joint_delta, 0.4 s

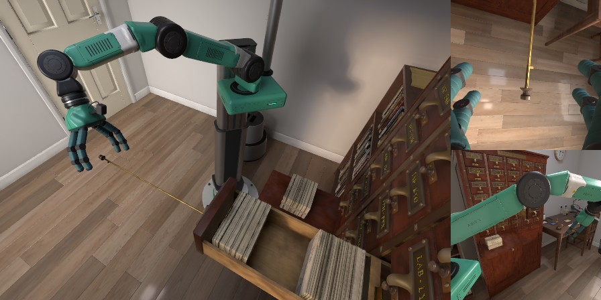R joints 69 57 43 35 81 -43, 422 -564 1162, 53 18 -83, 74 -57 35, 116, tips 19 -67 147, 18 65 147, -18 65 147, -18 -65 147. Torso joints 920. Camera 913 -352 1637, -66 21 -73, 27 96 3

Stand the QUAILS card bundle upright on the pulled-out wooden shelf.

R401423557383484490501t500500500i500501500m500501500r500499500
